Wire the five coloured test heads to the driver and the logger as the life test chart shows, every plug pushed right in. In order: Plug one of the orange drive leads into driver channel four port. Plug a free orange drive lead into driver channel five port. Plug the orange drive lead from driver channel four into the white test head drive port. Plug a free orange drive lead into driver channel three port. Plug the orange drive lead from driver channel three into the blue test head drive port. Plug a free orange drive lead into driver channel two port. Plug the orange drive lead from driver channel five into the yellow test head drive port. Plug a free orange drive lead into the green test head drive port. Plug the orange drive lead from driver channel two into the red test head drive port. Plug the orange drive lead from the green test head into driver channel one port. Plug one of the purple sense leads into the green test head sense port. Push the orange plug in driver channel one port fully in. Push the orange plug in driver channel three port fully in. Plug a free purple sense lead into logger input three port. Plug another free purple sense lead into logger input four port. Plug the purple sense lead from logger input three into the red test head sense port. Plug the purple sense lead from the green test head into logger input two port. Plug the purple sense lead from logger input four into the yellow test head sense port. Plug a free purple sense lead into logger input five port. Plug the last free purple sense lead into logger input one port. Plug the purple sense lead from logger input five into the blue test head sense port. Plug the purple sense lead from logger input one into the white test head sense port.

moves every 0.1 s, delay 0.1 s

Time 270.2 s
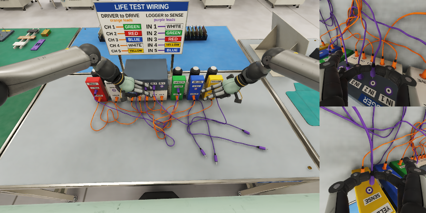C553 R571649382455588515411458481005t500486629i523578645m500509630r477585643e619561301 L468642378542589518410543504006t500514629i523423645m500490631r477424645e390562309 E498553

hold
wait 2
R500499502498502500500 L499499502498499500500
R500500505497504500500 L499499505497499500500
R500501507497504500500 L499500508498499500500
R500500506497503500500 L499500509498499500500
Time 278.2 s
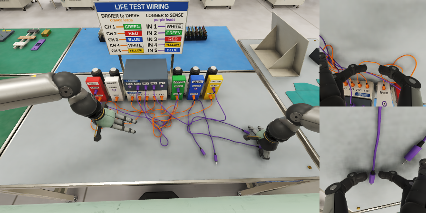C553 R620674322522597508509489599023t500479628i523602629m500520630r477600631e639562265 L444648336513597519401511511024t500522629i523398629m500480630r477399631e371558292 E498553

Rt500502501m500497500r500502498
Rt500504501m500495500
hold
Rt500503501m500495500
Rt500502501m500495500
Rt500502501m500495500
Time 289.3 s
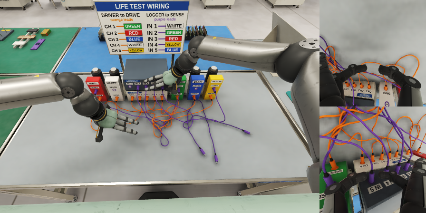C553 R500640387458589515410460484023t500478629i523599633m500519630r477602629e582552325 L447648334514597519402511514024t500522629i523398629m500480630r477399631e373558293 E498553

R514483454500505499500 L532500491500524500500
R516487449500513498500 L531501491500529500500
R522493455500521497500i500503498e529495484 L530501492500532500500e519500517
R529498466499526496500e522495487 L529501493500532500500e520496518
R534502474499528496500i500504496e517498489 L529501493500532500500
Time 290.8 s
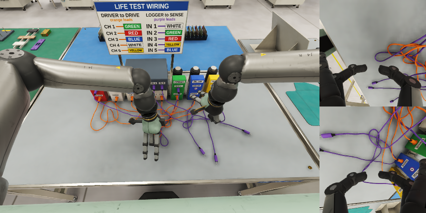C553 R553639349510595528459478588023t500479629i523602629m500519630r477603629e610541309 L496651322517597484528511595024t500522629i523397629m500480630r477399631e416556321 E498553

R540510492496529499500e506496494 L529503493500531499500
R539511492496529499500e509504493 L529503493500532500500
R538515492495529500500e510511493 L529504493500532500500
R538521492496527500500e511514492 L529506492500531500500
R535526492497523500500 L530508492501528500500
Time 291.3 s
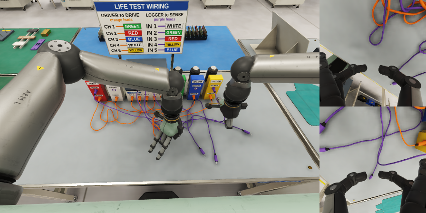C553 R576646345522597511513486598023t500479629i523602629m500519630r477603629e615541305 L512653318505597477578511562024t500522629i523397629m500480630r477399631e442553324 E498553

R527528494498516500500 L530511492501521500500
R517527496499507500500 L526514493501512499500
R508521497500502500500 L516514494500506499500
R502513498 L505510497
R499505499 L500505499
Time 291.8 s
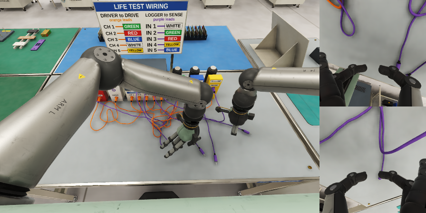C553 R589660342523597501538490592023t500479629i523602629m500519630r477603629e618549302 L526660315497597477594511532024t500522629i523397629m500480630r477399631e463555320 E498553

hold
hold
hold
hold
hold
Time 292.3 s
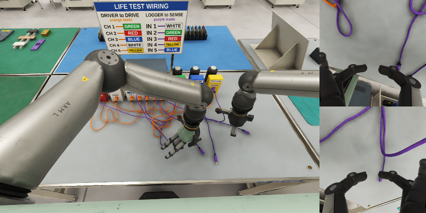C553 R589662342523597502537490592023t500479629i523602629m500519630r477603629e618550302 L527661315497597477594510532024t500522629i523397629m500480630r477399631e464556320 E498553

R498499500
R497499500
hold
hold
hold
B500497500
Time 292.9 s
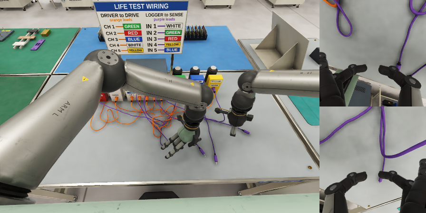C553 R589662343523597502537490592023t500479629i523602629m500519630r477603629e618550303 L527661315497597477594510532024t500522629i523397629m500480630r477399631e464556320 E498553

B500487500
B501473500
R503500499 B502463500
R504501499 B502460500
B501467500
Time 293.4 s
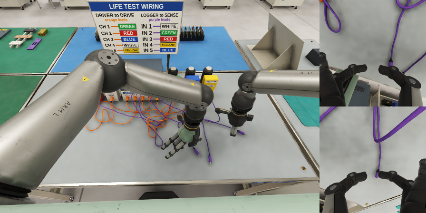C553 R590661343524597502537489592023t500479629i523602629m500519630r477603629e620550303 L528661315498597477594510532024t500522629i523397629m500480630r477399631e466556320 E498553

L497499499 B500481500
hold
hold
hold
hold
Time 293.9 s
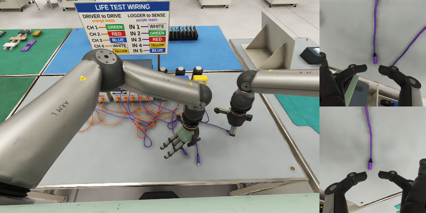C553 R588661342523597502537489592023t500479629i523602629m500519630r477603629e617550303 L526661315497597477594510532024t500522629i523397629m500480630r477399631e463556320 E498553

hold
L503500499
hold
hold
hold
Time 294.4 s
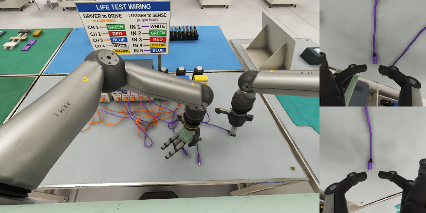C553 R588662342523597502537490592023t500479629i523602629m500519630r477603629e617550302 L526662315497597477594511532024t500522629i523397629m500480630r477399631e463556320 E498553

hold
R500508499500501500500 L501508498
R500517498500502500500 L501516496
R499520498 L500520497
R499519499e498518501 L499519499
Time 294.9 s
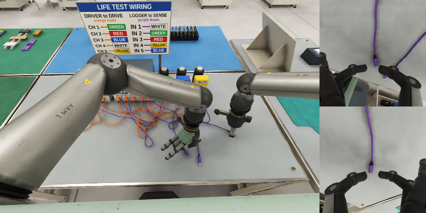C553 R588666342523597501539490592023t500479629i523602629m500519630r477603629e617552304 L527665314497597477594510532024t500522629i523397629m500480630r477399631e465559319 E498553

R498516499e499517500 L499516498
R499511499 L499512499
R499505499
L499500499
Lt500500501
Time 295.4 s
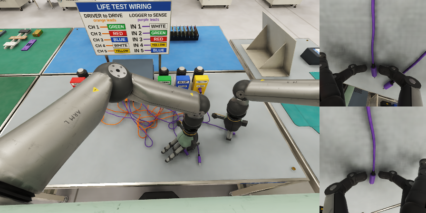C553 R588673342523597501539490592023t500479628i523602629m500519630r477603629e616558304 L527673314497597477594510532023t500521628i523397629m500480630r477399631e467563318 E498553

Rt500501501m500499500 Lt500499501m500501500r500498498
Rt500504501m500495500 Lt500496501m500505500
hold
R500499500t500504501 Lt500496500m500505500
Rm500495500 Lt500497500m500505500
Rt500503500 Lt500497500m500505500
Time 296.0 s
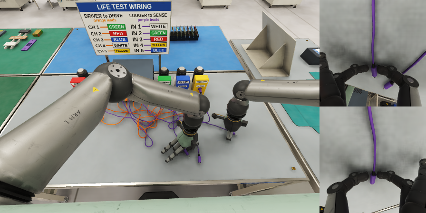C553 R588673342523597501539490592014t500483628i523602629m500515630r477603629e616558304 L527673314497597477594510532015t500518629i523397629m500485630r477400631e467563318 E498553

Rt500503500m500495500 Lt500497500m500505500
Rt500503500m500495500 Lt500497500m500505500
Rt500500499m500498499 Lt500500499i500501501m500503498r500498498
Rt500502498i500497503m500494496r500498502 Lt500497498i500505504m500507496r500501500
Rt500505496i500495505m500490493r500494505 L499500499t500495496i500506505m500510493r500504503
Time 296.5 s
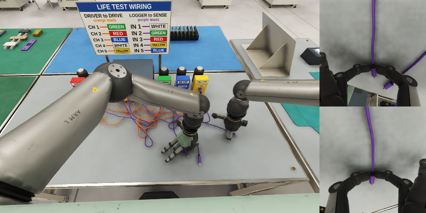C553 R588673342523597501539490592008t500485629i523602629m500511631r477603629e616558304 L527673314497597477594510532009t500515629i523398629m500489631r477400632e467563318 E498553

Rt500504498i500494505m500493496r500492506 Lt500494497i500506505m500510494r500506504
Rt500503499i500494505m500496499r500493506 L499499499t500492496i500506505m500511494r500505503
R499495499i500494505r500494505 L499496499i500506505m500510495r500503502
R499491499i500493505r500493505 L499491499i500507505
R499487499t500504499m500495498r500495503 L499487499t500494497i500507504m500509496r500499499
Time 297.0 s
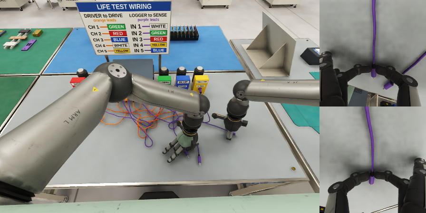C553 R588673342523597501539490592007t500485628i523595635m500510630r477594636e616558304 L527672314497597477594510532006t500515628i523406636m500491629r477412641e467563318 E498553

R499484499 L499485499t500496498i500504503m500505498
R499482499i500496502r500502498 L499482499t500497499i500504503m500504499r500497498
R499482499i500496502m500494497 L499482499i500504502
R499484499i500496502 L499485498t500497498i500499499m500505498
R499489499i500495503 L499489498i500497498r500495497
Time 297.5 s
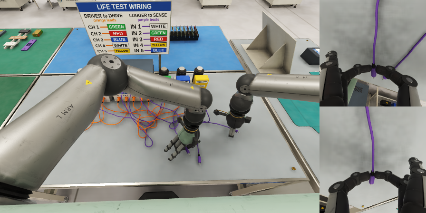C553 R588665342523597501539489592007t500486629i523587641m500510630r477585642e618554302 L527664314497597477594510532007t500515629i523414642m500490631r477415642e465558320 E498553

R499494499 L499494499i500501500
hold
Li500502501
Li500503501
hold
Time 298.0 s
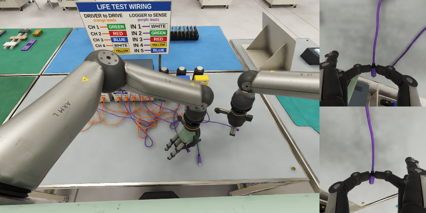C553 R588662342523597501539490592007t500486629i523582644m500510630r477585642e619553302 L527662314497597477594510532007t500515629i523418643m500490631r477410639e464556320 E498553

hold
R500499499 Li500503501
L500499498
R500499499
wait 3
R499493498t500506497i500500499m500491496 L493495502t500495497i500498500m500508495r500499499
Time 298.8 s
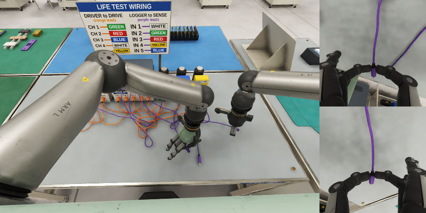C553 R589662342523597501539490592007t500486629i523582644m500510630r477585642e619553301 L527661314497597477594510532007t500515629i523420644m500490631r477410639e464556320 E498553

R497486497t500508495m500488493 L486490505500498500500t500492496i500499500m500511493
R492478498i500498500r500504497 L477485509500491501500i500501501r500501500
R487472499501497500500i500497501m500488493e496486503 L469482512499485502500i500503501m500512494
R478473501502490499500t500508495i500497502e493482507 L465483514498478502500
R472476503502482498500r500504497e486479513 L464486515498472503500i500502501
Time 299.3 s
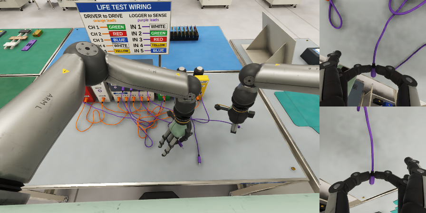C553 R584652342523597503535488593006t500486629i523580644m500510630r477584643e619550301 L516655319499597476587513548006t500515629i523421644m500491630r477415643e453553323 E498553

R471482504503477498500e486483512 L465488515498470503500t500492495
R472487505503475499500 L465488515497469503500
R474491505503474500500t500509495m500486492 L466490514497470503500
R473492506504473500500t500511493m500484490 L466490514497469502500
R472494506504474500500t500512492m500482488 L466491514496470501500
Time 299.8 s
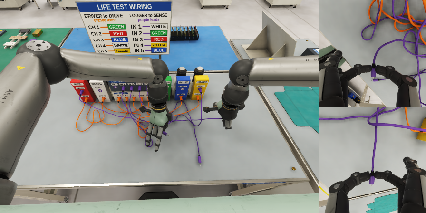C553 R570644345520596519490482598006t500486629i523578645m500510630r477584643e614542305 L498649328509596474546519587006t500515629i523422645m500491630r477416643e429553323 E498553

R471495506504474501500t500514491m500479486 L464491514496470501500
R472496507504474502500t500515490m500477484 L465492514496470501500
R473496507504474502500t500516489m500475482 L465492515496469501500
R473497507504474502500 L465492515496469500500
R472498508504474503500 L465492515497470499500t500491495m500513493e462501483
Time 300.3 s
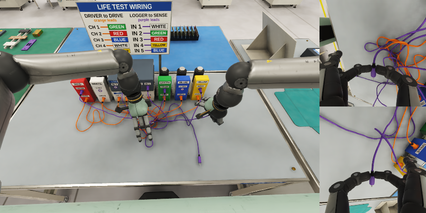C553 R554642350505594533445475580005t500487629i523578645m500509631r477584643e614542306 L479644337523594476489527596006t500515629i523422645m500491630r477416643e405555317 E498553

R472498509503474503500 L465493515497470499500t500492495m500511493
R474498509503474503500 L466493516497470499500t500491495m500513493
R475499511503474504500e502505499 L466493517497469498500t500489494m500515491
R475500513503474504500e500502500 L466494517497469498500t500488492m500517489
R476502514502473504500 L466495517497469498500t500487491m500520486
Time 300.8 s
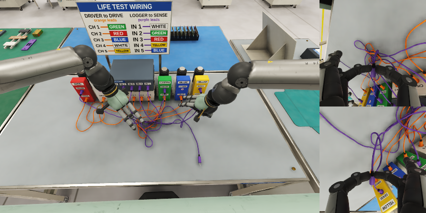C553 R539642356482592535415468542005t500487629i523578645m500509631r477584643e615545305 L460641347537592488439534572006t500514629i523422645m500491631r477416643e385557305 E498553

R479503516502474504500 L468495518498470497500t500485490m500522484
R484505521502474505500t500515490i500499500m500478484r500505497 L469496521498470497500t500484489m500524482
R490509523501474505500t500516488m500476481 L471499523498470497500e486501484
R493510527500477504500 L475503531499471497500
R495510529500481503500 L480507537500475498500
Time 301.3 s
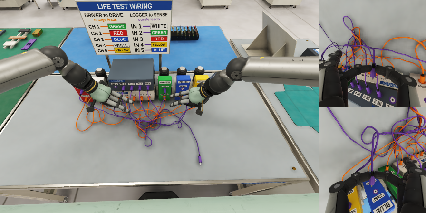C553 R530645367461589523408460497005t500487629i523577645m500509631r477587641e612547308 L443639360543590508412541525005t500514629i523422645m500491630r477416643e373559294 E498553

R497507526500489502500t500516489 L488508536500485499500
R499503521500495501500t500515490m500478484 L494505532501492499500
R499500515t500514491 L497501522
R500499508501500500500t500511493i500498501m500483489r500499500 L499499512t500486490i500501500m500522484r500496497
Rt500508496m500488493 L500498504t500489493i500503501m500517489r500497498
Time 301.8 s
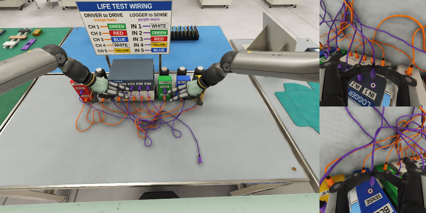C553 R528648379456588516411458483005t500487629i523577645m500509631r477588641e604550314 L438642376543589517410543506005t500514629i523422645m500491630r477416643e376561297 E498553

R500499499i500499501 Lt500492495i500504501m500512493
Rt500508495i500501500r500503498 Lt500493495i500501501
Li500499500r500495497
hold
L501499499
